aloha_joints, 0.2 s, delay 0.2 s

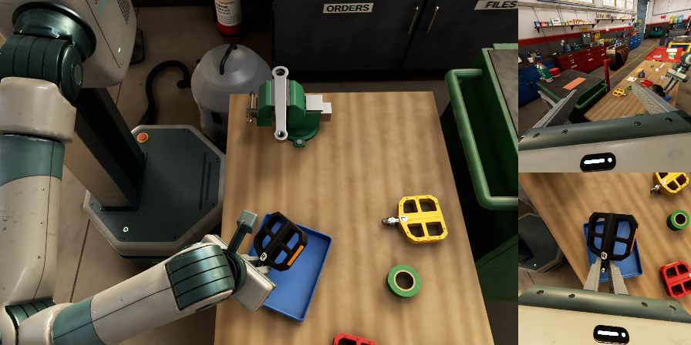R joints -11 68 31 117 -89 97 -30, 437 -513 74, 24 29 -92, 77 -64 0, 17. L joints 67 30 -23 138 -116 83 37, 544 51 402, 62 -74 -25, -76 -65 4, 128. Torso joints 621. Camera 470 -716 821, -4 48 -88, 100 2 -4
[1.171, 0.528, -0.399, 2.410, -2.017, 1.455, 0.642, 1.00, -0.189, 1.191, 0.548, 2.049, -1.559, 1.699, -0.521, 0.13, 0.621]

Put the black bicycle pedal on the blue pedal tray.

[1.173, 0.528, -0.399, 2.411, -2.017, 1.456, 0.643, 1.00, -0.068, 1.424, 0.190, 2.065, -1.588, 1.599, -0.393, 0.00, 0.621]
